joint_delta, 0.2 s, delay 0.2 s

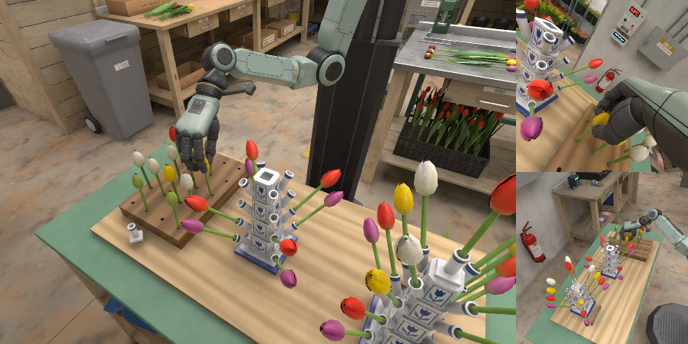R joints 40 9 100 30 -73 -39, 576 -253 976, 17 3 -98, 98 0 17, 21, tips 20 35 149, 31 74 150, 9 76 150, -13 50 73. Torso joints 785. Camera 1029 113 1431, -68 -32 -66, -41 91 -2

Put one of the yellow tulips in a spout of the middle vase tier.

R497520544485444541485t500505499i499498499m500498499r500500500
